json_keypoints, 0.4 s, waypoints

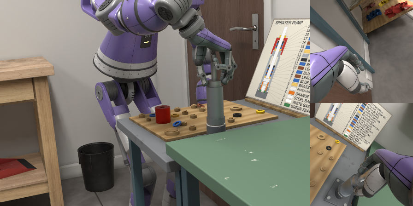R 649 -247 939, 0 0 -100, 35 94 0, 36, tips 15 21 124, 23 73 125, 6 72 126, -10 40 66. L 197 277 434, 0 0 -100, -100 1 0, 34, tips 15 -22 124, 21 -72 125, 4 -71 126, -12 -72 122. Base. Camera 1365 -990 1121, -78 59 -22, 62 78 -7
{"right": {"points": [648.8, -247.3, 1059.2, 638.8, -273.4, 939.2, 658.7, -220.8, 939.3], "thumb": [14.7, 21.3, 124.2], "index": [23.5, 72.8, 125.4], "middle": [6.2, 72.3, 125.6], "ring": [-9.8, 40.5, 65.9]}, "left": {"points": [197.2, 276.6, 554.4, 170.0, 276.8, 434.5, 224.2, 276.5, 434.4], "thumb": [15.2, -22.3, 124.4], "index": [21.0, -71.8, 125.3], "middle": [4.1, -71.4, 125.6], "ring": [-12.4, -72.1, 121.6]}, "base": [0.0, 0.0, 0.000]}

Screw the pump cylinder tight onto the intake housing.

{"right": {"points": [648.1, -247.8, 1058.2, 638.2, -268.8, 938.2, 657.8, -226.6, 938.2], "thumb": [14.7, 26.3, 124.2], "index": [23.5, 67.8, 125.4], "middle": [6.2, 66.3, 125.6], "ring": [-9.8, 40.5, 65.2]}, "left": {"points": [197.1, 276.3, 554.6, 169.9, 276.6, 434.6, 224.3, 276.2, 434.6], "thumb": [14.8, -22.5, 124.9], "index": [20.9, -71.2, 125.4], "middle": [4.1, -71.5, 125.6], "ring": [-12.5, -72.5, 121.7]}, "base": [-0.1, 0.0, 0.000]}
